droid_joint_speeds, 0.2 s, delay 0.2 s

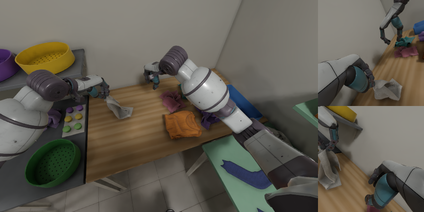R joints 55 28 -39 115 33 -82 25, 692 -35 230, 11 6 -99, 89 43 13, 36, tips 21 29 153, 30 86 155, 6 86 155. L joints 38 51 -23 124 48 -66 16, 637 226 221, 17 -7 -98, -87 46 -19, 0, tips 25 -57 152, 30 -75 153, 8 -66 156. Torso joints 526. Base. Head -7 51. Camera 156 -9 695, 62 -8 -78, -12 -99 0

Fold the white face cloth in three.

[-0.03, 0.11, -0.07, 0.05, 0.07, 0.00, 0.01, 0.69, 0.000, 0.000, 0.000, 0.000, 0.000, 0.000, 0.000, 0.000, 0.000, -0.42, 0.21, 0.07, 0.02, 0.06, 0.36, -0.21, 1.00, 0.000, 0.000, 0.000, 0.000, 0.000, 0.000, 0.000, 0.000, 0.000, -0.002, 0.000, 0.000, 0.00, 0.00, 0.00]
